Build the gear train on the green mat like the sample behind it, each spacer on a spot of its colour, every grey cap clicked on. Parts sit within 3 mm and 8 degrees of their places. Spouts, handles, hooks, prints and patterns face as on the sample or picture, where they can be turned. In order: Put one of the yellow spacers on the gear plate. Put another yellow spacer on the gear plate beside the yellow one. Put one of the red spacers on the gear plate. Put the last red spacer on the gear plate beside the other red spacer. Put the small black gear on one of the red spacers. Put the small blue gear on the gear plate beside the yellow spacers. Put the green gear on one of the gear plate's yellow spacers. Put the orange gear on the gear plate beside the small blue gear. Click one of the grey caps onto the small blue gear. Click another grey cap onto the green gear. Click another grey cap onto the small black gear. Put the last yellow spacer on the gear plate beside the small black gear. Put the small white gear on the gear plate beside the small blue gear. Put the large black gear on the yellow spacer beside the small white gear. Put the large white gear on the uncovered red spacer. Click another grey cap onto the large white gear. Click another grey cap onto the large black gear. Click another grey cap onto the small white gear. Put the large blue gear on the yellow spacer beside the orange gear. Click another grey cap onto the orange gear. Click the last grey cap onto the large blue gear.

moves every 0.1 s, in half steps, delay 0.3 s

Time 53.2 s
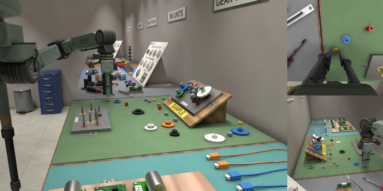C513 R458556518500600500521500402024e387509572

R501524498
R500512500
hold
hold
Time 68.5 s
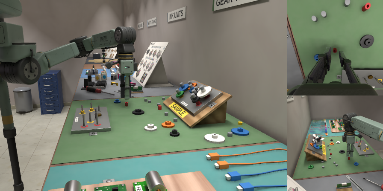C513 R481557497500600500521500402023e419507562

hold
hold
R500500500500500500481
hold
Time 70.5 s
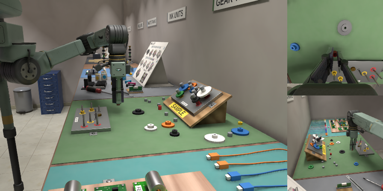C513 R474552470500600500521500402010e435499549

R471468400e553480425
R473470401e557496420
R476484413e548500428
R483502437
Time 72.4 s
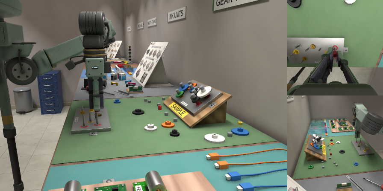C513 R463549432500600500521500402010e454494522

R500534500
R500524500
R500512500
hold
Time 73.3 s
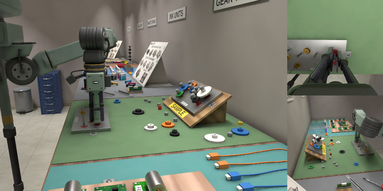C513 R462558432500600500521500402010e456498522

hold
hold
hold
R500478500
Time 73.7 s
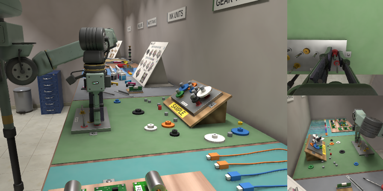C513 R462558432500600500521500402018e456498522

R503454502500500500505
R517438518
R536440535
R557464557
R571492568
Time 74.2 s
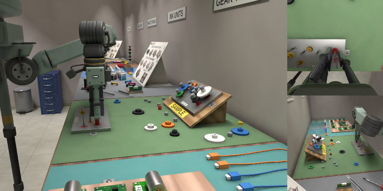C513 R465549434500600500521500402023e454495523

R578506576
R578510576
R577510577
R578510578
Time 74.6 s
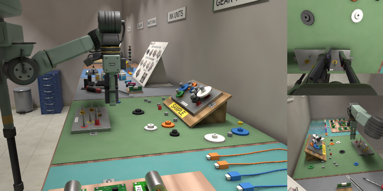C513 R480547448499600499521500402023e450498532

R580508577
R580508577
R578508576
R578510576
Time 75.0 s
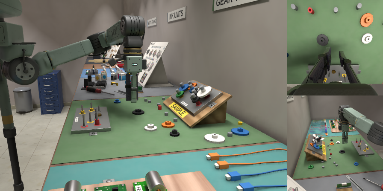C513 R496548464499600499521499402023e447502538

R573514572
R565518563
R541522539
R521522516
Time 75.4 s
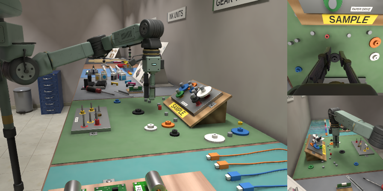C513 R511550478499600499521499402023e447505540

R508516503
hold
hold
hold
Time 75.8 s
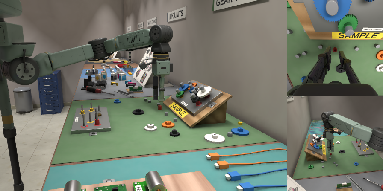C513 R517555483499600499521500402023e447508540

hold
R498518499
R498534499500500500495
R500536497
R501524498
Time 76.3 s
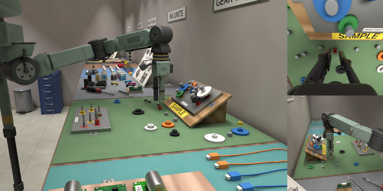C513 R516556483500600500521500402023e447508540

R500514500
hold
hold
R500498500500500500481
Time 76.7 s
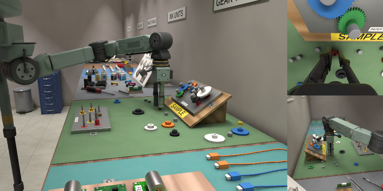C513 R516561483500600500521500402018e447511540

hold
hold
hold
hold
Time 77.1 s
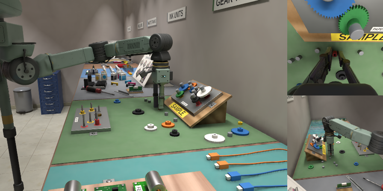C513 R516562483500600500521500402015e447511540

hold
hold
hold
R494482495
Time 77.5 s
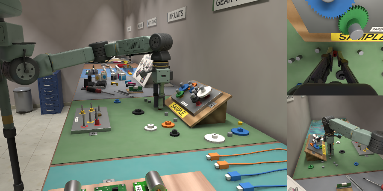C513 R516562483500600500521500402011e447511540

R484466485
R460460464
R437466444
R425472434
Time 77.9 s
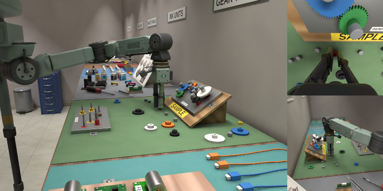C513 R516559482500600500521500402011e447509540

R421478432
R420480430
R421480429
R419480428
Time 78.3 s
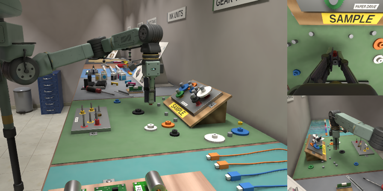C513 R500552469500600500521500402011e446505540

R419480428
R423480430
R423480430
R420480430e512466461
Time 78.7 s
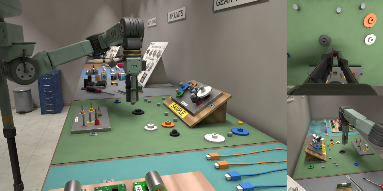C513 R486548456500600500521500402011e447500537

R420480430
R421480429
R424484431
R437496444e524496453
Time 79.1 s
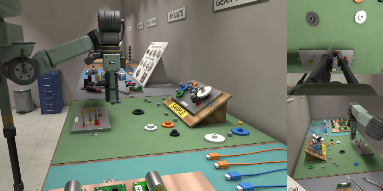C513 R469544442500600500521500402011e450494529

R453510459e529524462
R476518479e523530480
R493518492
hold
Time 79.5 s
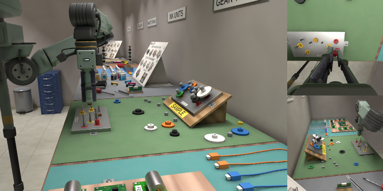C513 R454542430500600500521500402011e455492519

R500504500
hold
R500500500
hold
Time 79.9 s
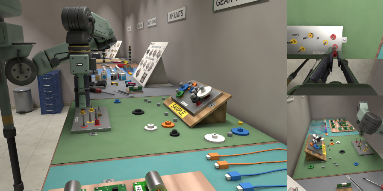C513 R453545428500600500521500402011e456495518

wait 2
R500514500
R500532500
R500546500
R500550500
R500546500
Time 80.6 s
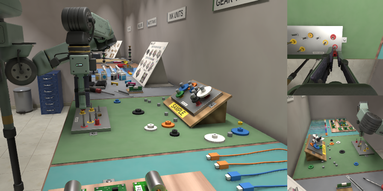C513 R453547428500600500521500402011e457496518

R500536500
R500520500
hold
R500500500
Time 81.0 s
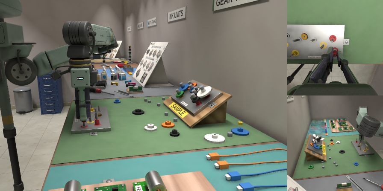C513 R453556428500600500521500402011e458500518

hold
R500500500500500500510
R500500500500500500508
hold
hold
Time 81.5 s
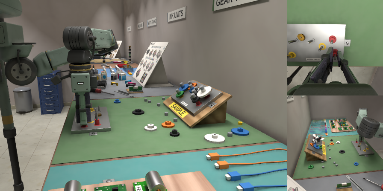C513 R453558428500600500521500402011e458500518

hold
hold
R500480500
R503458500500500500507
R521438496
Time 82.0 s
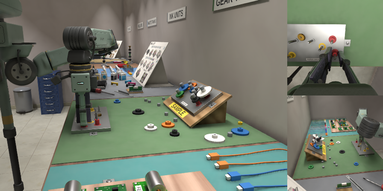C513 R453558428500600500521500402019e458500518

R545438494
R574462489
R594490487
R604508487
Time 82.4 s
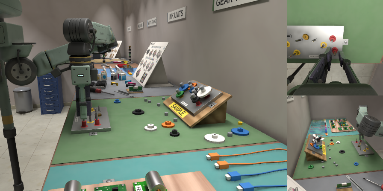C513 R457547427500600500521500402026e457496517

R608510485
R609512486
R605510485500502497500
R607510486
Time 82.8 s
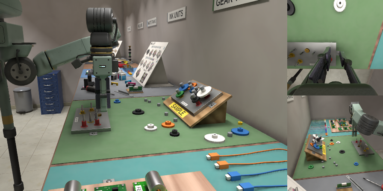C513 R475546425499600500521500402026e460499512

R608512485
R606512484
R605512485
R598516487
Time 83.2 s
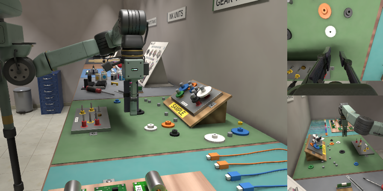C513 R497548421499600500520500402026e464502502

R584520489
R555524492
R526524495
hold
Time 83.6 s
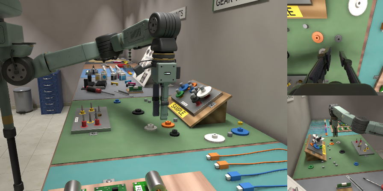C513 R520552418499600500520500402026e466505489

R503506500
hold
hold
hold
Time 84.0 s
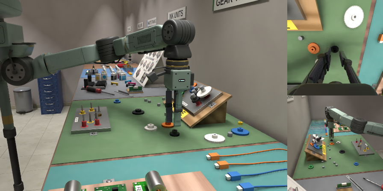C513 R523555417499600500520500402026e467507487

R500516500
R500532500500500500495
R499536502
R499524502
R500512500
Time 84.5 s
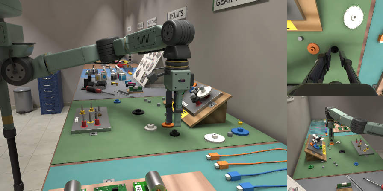C513 R523557417500600500520500402026e467508487

hold
hold
R500500500500500500479
hold
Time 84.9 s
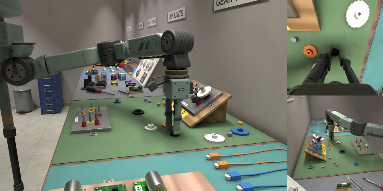C513 R523561417500600500520500402021e467510488

hold
hold
hold
hold
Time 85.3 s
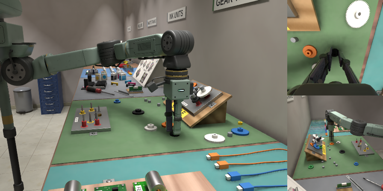C513 R523561417500600500520500402014e468510488

hold
hold
R476492504
R451484508
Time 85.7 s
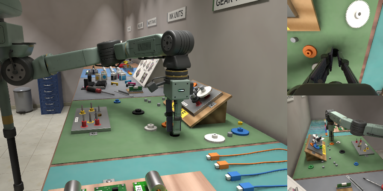C513 R523561417500600500520500402013e468510488

R420474512
R402470513
R392468515
R389466516
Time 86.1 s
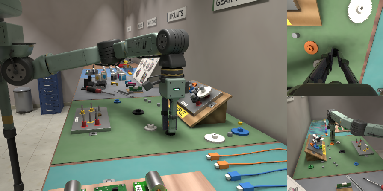C513 R516559418501600500520499402013e466508496

R389466516
R389466516
R388466514
R388466514
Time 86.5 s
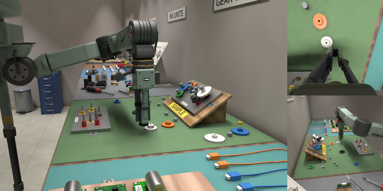C513 R491552422501600499520499402013e462502508

R391466514
R392468515
R405482512
R427500509
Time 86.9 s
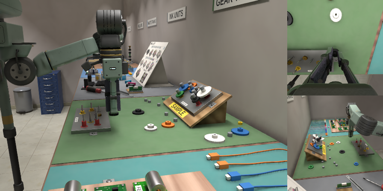C513 R471546425501600499520499402013e458497515

R456512504
R484514501
R498510499
hold
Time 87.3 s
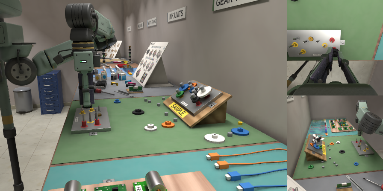C513 R453543428501600500520499402013e456494518

R500500500
hold
hold
hold
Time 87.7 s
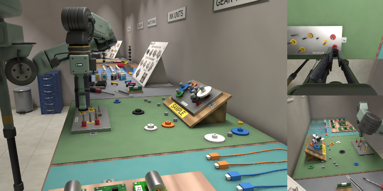C513 R453545428500600500520500402013e456495518

hold
R500514500
R500528500
R500534500
R500532500
R500528500
R500524500
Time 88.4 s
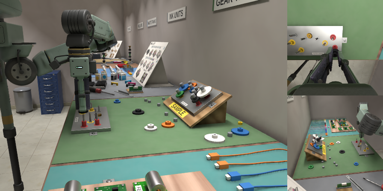C513 R453549428500600500520500402013e457497518

R500514500
R500504500
hold
hold
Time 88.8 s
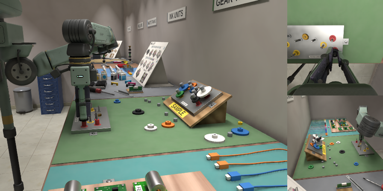C513 R453554428500600500520500402013e458499518

R500502500500500500510
R500502500500500500508
hold
hold
hold
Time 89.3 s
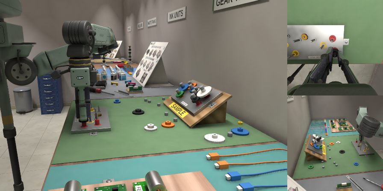C513 R453554428500600500520500402019e458499518

hold
R500478500
R501458508500498500505
R506458538500486500500
R515472572500474500500
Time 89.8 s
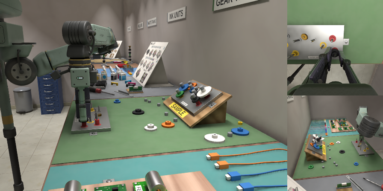C513 R453553428500600500520500402021e457499518

R518488595500466500500
R519500600500462500500
R520506601502462501500
R520508601502464501500
